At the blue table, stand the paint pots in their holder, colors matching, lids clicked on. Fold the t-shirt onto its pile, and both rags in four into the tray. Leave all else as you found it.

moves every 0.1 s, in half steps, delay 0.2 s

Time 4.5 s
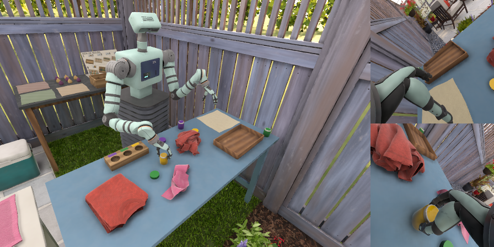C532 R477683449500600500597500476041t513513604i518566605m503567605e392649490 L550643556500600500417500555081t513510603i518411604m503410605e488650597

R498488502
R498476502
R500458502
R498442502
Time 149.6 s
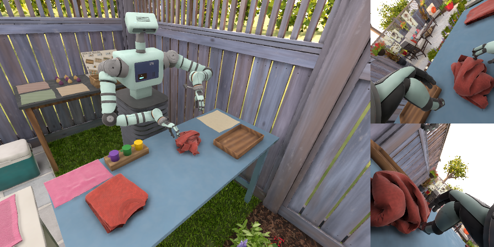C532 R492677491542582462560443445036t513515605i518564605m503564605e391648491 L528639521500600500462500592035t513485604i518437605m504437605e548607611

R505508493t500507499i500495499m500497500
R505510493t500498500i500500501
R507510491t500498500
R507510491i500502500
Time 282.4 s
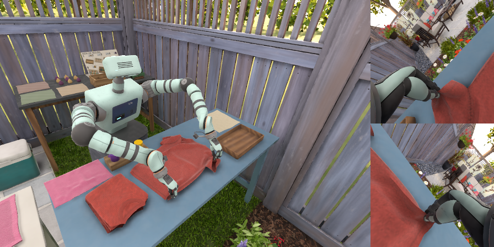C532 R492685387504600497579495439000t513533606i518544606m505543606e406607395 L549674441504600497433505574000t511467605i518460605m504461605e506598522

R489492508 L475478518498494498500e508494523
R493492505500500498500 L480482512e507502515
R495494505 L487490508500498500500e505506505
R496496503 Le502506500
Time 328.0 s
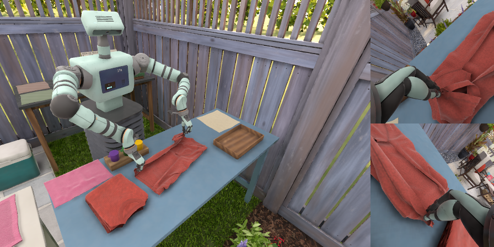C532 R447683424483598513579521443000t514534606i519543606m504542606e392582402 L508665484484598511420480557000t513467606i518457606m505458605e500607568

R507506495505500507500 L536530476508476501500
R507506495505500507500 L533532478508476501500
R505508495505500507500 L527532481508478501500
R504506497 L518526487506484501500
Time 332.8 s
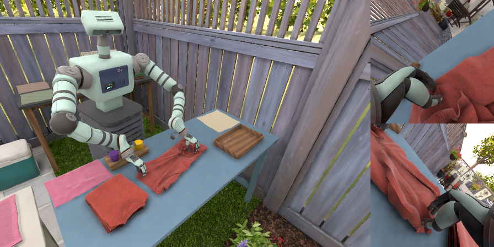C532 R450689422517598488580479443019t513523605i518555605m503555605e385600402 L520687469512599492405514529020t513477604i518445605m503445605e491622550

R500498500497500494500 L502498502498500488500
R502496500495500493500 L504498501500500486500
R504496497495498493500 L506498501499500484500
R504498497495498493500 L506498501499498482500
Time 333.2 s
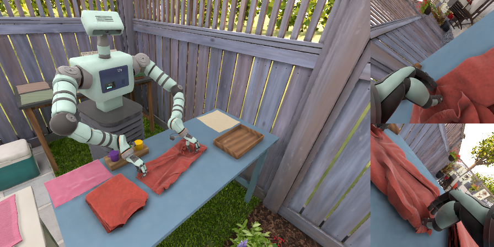C532 R451689421519597486579476444019t513524605i518555605m503555605e385601402 L521687469518598492406519529020t513477604i518445605m503445605e491622550

R506498497495500493500 L510496500497498484500
R507498495495500493500 L514496500498500486500
R509498494497500494500e509502503 L518496499496500489500
R511496494497500494500 L518496499496500490500e503496491
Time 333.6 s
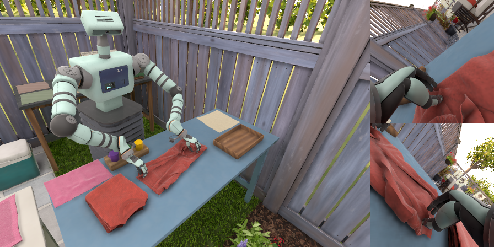C532 R452689420524595483578470445019t513524605i518555605m503555605e384603402 L524687468529595491409531528020t513477604i518445605m503445605e489624549

R511496494 L518496501498500490500
R509496494497500496500 L518496499498500490500
R505496495497500496500 L512496500497500494500
R502498498497500496500 L508496501497500496500
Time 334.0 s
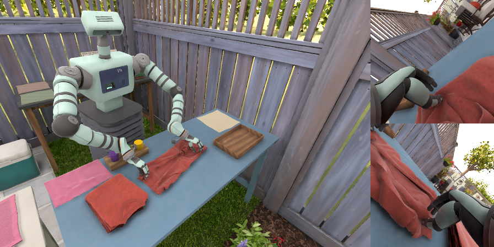C532 R455689418527594481577467446019t513524605i518555605m503555605e385604403 L528687468536593489412538527020t513477604i518445605m503445605e489624548

R500498500
hold
hold
R496496503
R495496505
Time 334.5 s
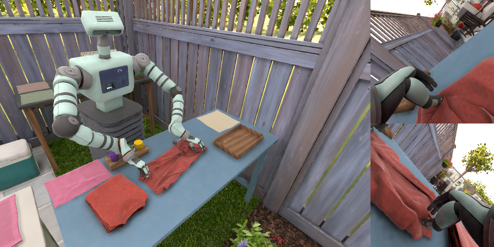C532 R455689418529593480577464446019t513524605i518555605m503555605e385605403 L530687468539591488413540527020t513477604i518445605m503445605e489624547

R489498508
R486498511
R487496508
R493496505
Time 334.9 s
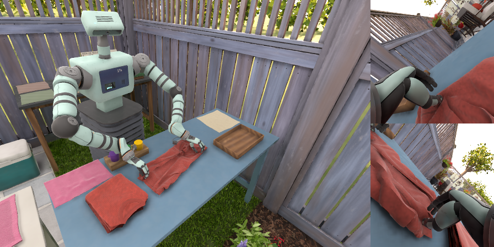C532 R454689419529593480577464446019t513524605i518555605m503555605e384605403 L530687467539591488412540527020t513477604i518445605m503445605e489624547

R497498505
hold
hold
hold
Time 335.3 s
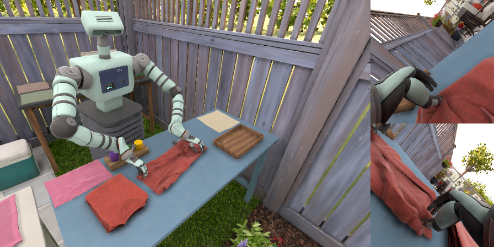C532 R453689420529593480577464446019t513524605i518555605m503555605e383606403 L530687468539591488412540527020t513477604i518445605m503445605e489624547

R498488502500500502500 L498488502502502502500
R498478500503500506500 L498478502505506505500
R498464498505500507500e506460489 L498466502506510509500
R497454496508500511500 L494456503508512513500
R495454495508502513500 L489456504511518514500
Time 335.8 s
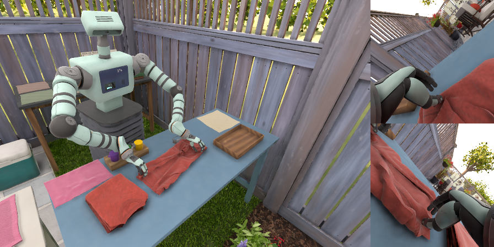C532 R453687420527594481577466446019t513524605i518555605m503555605e383604402 L530685468537592489412538529020t513477604i518445605m503445605e490623548

R493458493510506512500 L485460507511522516500e528454520
R492460489510508512500 L483462507509526517500e528450520
R492460489511508514500 L481466507509528519500
R492460487511508514500 L477466508511528518500
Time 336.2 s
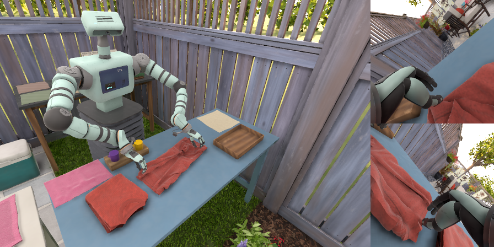C532 R451679418519597486578477443019t513524605i518555605m503555605e383593399 L527677468526596492414527543020t513477604i518445605m503445605e496615553

R492458487511508514500 L475462506511528518500
R490460488511508514500e500446498 L475462506509526519500
R490462488511506514500 L477466508509524517500
R492470491508504511500 L483474507506520513500
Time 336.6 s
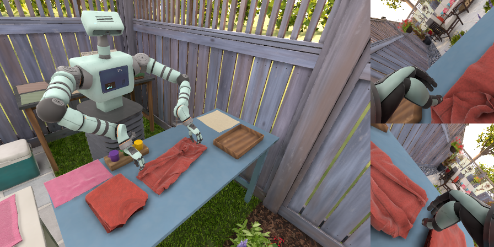C532 R449670416508599494577490436019t513524605i518555605m503555605e381583398 L522670470511599495422512562020t513477604i518445605m503445605e501604557

R495480495505504505500 L490482504504512510500
R498488498 L494490501503506504500
hold
R498498500
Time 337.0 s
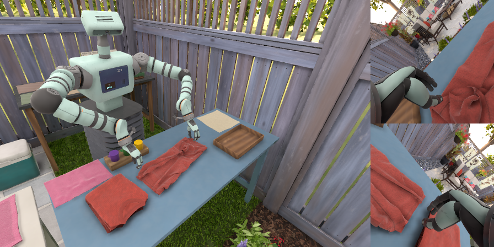C532 R448665414500600500574500433019t513524605i518555605m503555605e381574397 L518664471501600499431501573020t513477604i518445605m503445605e503598560

hold
hold
hold
L494504503500498500500t500501500i500498500m500498500
L488512502
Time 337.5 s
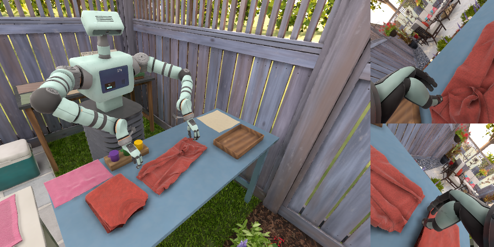C532 R448664414500600500574500433019t513524605i518555605m503555605e380574397 L518664471501600500432500573020t513477604i518445605m503445605e503597559

L478522502500496500500
L470532501500494500500
L464538500500494502500
L464538500500492502500
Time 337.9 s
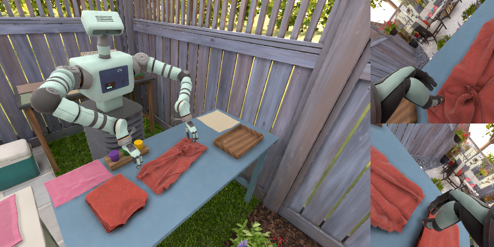C532 R448664413500600500574500433019t513524605i518555605m503555605e380574397 L515668471501600500430500572023t513478604i518443605m503443605e502600559

L465540500500492500500
L470542501500494500500e487530486
L478544502500496500500e488528488
L488544502e486528490
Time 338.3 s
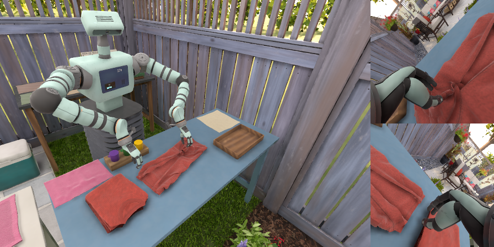C532 R448664413500600500574500433019t513524605i518555605m503555605e380574397 L508678471500600500426500568023t513478604i518443605m503443605e500607557

L496532503e491520493
L496520501
L498508502
hold
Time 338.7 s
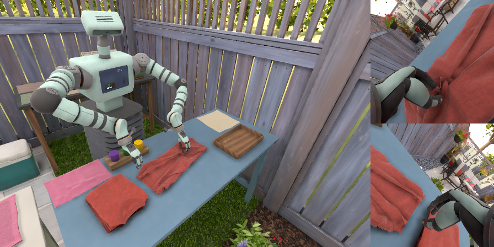C532 R448664413500600500574500433019t513524605i518555605m503555605e380574397 L506686471499600500426499567023t513478604i518443605m503443605e497613555

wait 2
Lt500496500i500505500m500505500
L498498500
Lt500496500i500505500m500505500
Lt500497500i500505500m500505500
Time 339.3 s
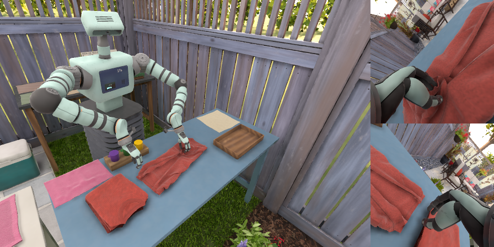C532 R448664413500600500574500433019t513524605i518555605m503555605e380574397 L506687471500600500426499567022t513478604i518443605m503444605e497613555

Lt500497500i500505500m500505500
Lt500497500i500505500m500505500
Lt500497500i500505500m500505500
Lt500497500i500505500m500505500
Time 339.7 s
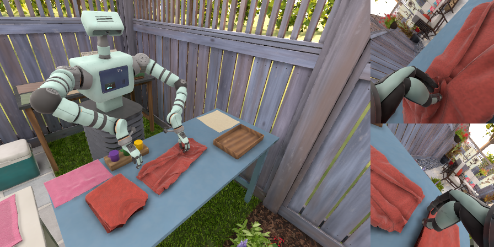C532 R448664413500600500574500433019t513524605i518555605m503555605e380574397 L505687471500600500426499567011t513473604i518450605m503450605e497614555

Lt500496500i500506500m500505500
Li500506499m500505500
Lt500496500i500506498m500506499
Lt500495500i500505498
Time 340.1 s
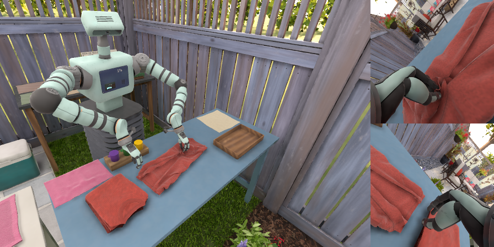C532 R448664413500600500574500433019t513524605i518555605m503555605e380574397 L505687471499600500426499567002t513470604i518455606m503456606e497614555

Lt500494500m500504500
Lt500494498i499503499m501502499
Lt501486495i498509497m501505498
Lt502478491i498514494m501508495
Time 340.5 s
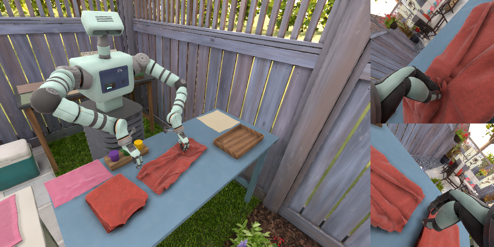C532 R448664413500600500574500433019t513524605i518555605m503555605e380574397 L505687471500600500426499567000t513469606i518458605m503460606e497614555

Lt503476490i498515493m501509495
hold
hold
hold
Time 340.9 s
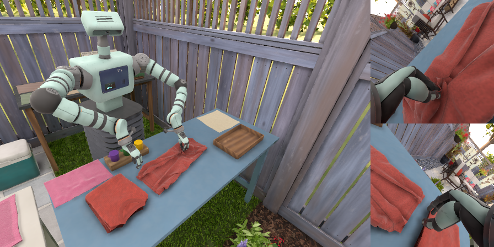C532 R448664413500600500574500433019t513524605i518555605m503555605e380574397 L505687471500600500426499567000t512468605i517459605m502461605e497614555

L502494500
L506490497
L509484492
L512480488
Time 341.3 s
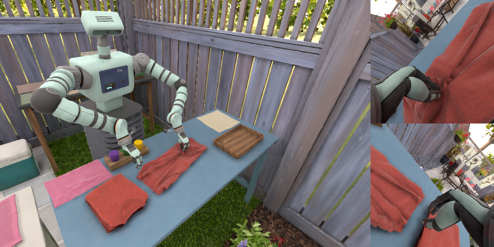C532 R448664413500600500574500433019t513524605i518555605m503555605e380574397 L506687470500600500426499567000t513468605i519459605m502462605e497613555

L517482483500500502500
L521486478503500504500
L521494478505500507500
L519502481506500509500
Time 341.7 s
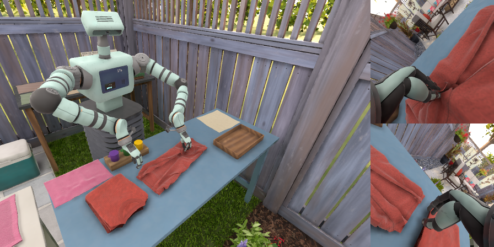C532 R448664413500600500574500433019t513524605i518555605m503555605e380574397 L509684467498600501426498567000t513468605i519459605m502462605e498611552

L514502486505500507500
L509500490503500506500
hold
hold
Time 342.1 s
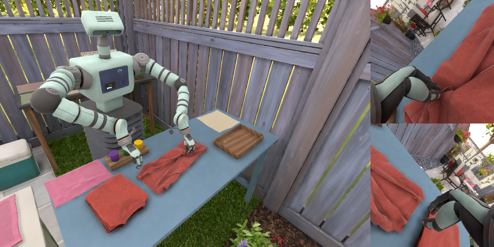C532 R448664413500600500574500433019t513524605i518555605m503555605e380574397 L513685463492600505426491567000t513468605i519459605m502462605e497610546

hold
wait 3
L499498504
hold
hold
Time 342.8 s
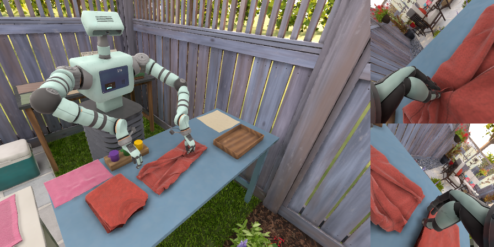C532 R448664413500600500574500433019t513524605i518555605m503555605e380574397 L513685463492600505426490567000t513468605i519459605m502462605e497610545

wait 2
L496500503502500502500
L493502505503500504500
L491504506503502504500
L491504506505502503500
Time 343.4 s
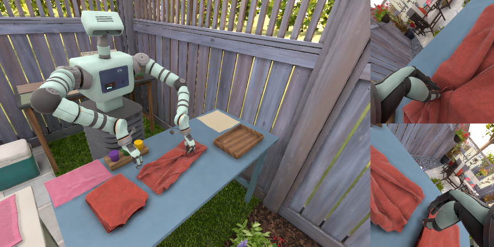C532 R448664413500600500574500433019t513524605i518555605m503555605e380574397 L513685463491599506426489566000t513468605i519459605m502462605e497610545

L495502505
hold
hold
hold
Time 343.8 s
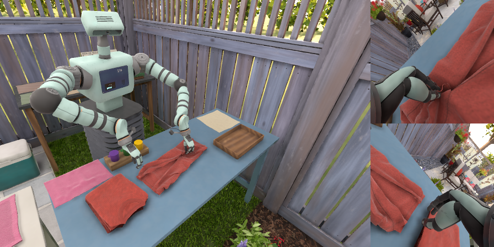C532 R448664413500600500574500433019t513524605i518555605m503555605e380574397 L512686464489599508427486567000t513468605i519459605m502462605e496610545

Lt502479492i497512495m502505497
Lt501491496i499501499m501497499
Lt500505499i499490500m501486500
Lt500510499i499485501m500487500
Lt500512500i499484500m501487499
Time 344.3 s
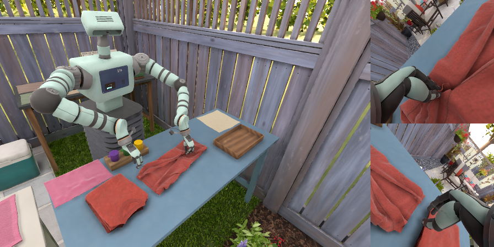C532 R448664413500600500574500433019t513524605i518555605m503555605e380574397 L512686464489599509427486567000t513467605i520458605m503459605e496610545

Li499490500m500492500
Lt500503500i499497499
hold
Li500501500
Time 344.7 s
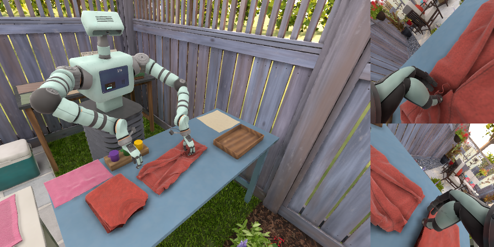C532 R448664413500600500574500433019t513524605i518555605m503555605e380574397 L512686464489599509427486567022t512478604i518443605m504445605e496610545

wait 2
L498488502498502498500
L498476500495504497500
L500460498493510495500e512476510
L497448492493516493500
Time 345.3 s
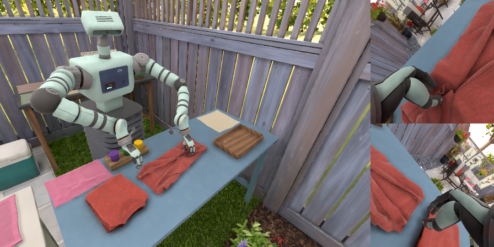C532 R448664413500600500574500433019t513524605i518555605m503555605e380574397 L512685464490599508427487568022t513478604i518444605m503443605e497610545

L493446481493524493500
L489448469495530495500
L486450464495532497500
L483452460496532499500
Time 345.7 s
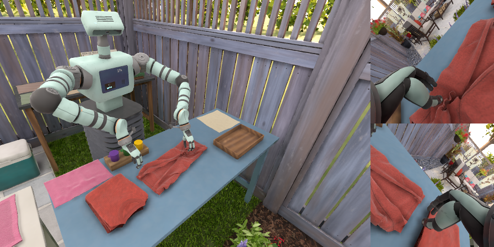C532 R448664414500600500574500433019t513524605i518555605m503555605e380574397 L511675460495600504438494578022t513478604i518444605m503443605e499604547

L485452458498530498500
L485452460497530496500
L483454462495530497500
L484456466496528499500
